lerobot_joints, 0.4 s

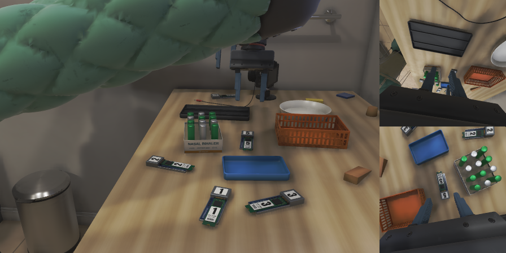R joints 107 19 -107 81 -70 102 7, 833 -38 116, -22 -27 -94, -78 62 0, 53. L joints 106 35 -102 77 128 -89 91, 877 155 167, -28 -33 -90, 77 -64 0, 32. Torso joints 467. Base. Camera 326 -696 359, 41 83 -37, 89 -45 -2
{"right_j1.pos": 107.0, "right_j2.pos": 19.0, "right_j3.pos": -106.8, "right_j4.pos": 80.7, "right_j5.pos": -70.2, "right_j6.pos": 101.8, "right_j7.pos": 6.8, "right_grip.pos": 48, "left_j1.pos": 105.7, "left_j2.pos": 34.9, "left_j3.pos": -101.8, "left_j4.pos": 77.0, "left_j5.pos": 128.1, "left_j6.pos": -89.5, "left_j7.pos": 90.6, "left_grip.pos": 29, "t1.pos": 466.9, "forward.pos": 0.0, "left.pos": 0.0, "turn_left.pos": 0.0}

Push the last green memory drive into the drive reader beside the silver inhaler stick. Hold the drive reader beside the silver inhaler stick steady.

{"right_j1.pos": 107.6, "right_j2.pos": 19.0, "right_j3.pos": -106.1, "right_j4.pos": 80.2, "right_j5.pos": -69.7, "right_j6.pos": 103.0, "right_j7.pos": 6.6, "right_grip.pos": 48, "left_j1.pos": 105.6, "left_j2.pos": 34.8, "left_j3.pos": -101.8, "left_j4.pos": 76.9, "left_j5.pos": 128.1, "left_j6.pos": -89.5, "left_j7.pos": 90.6, "left_grip.pos": 29, "t1.pos": 467.1, "forward.pos": 0.0, "left.pos": 0.0, "turn_left.pos": 0.0}
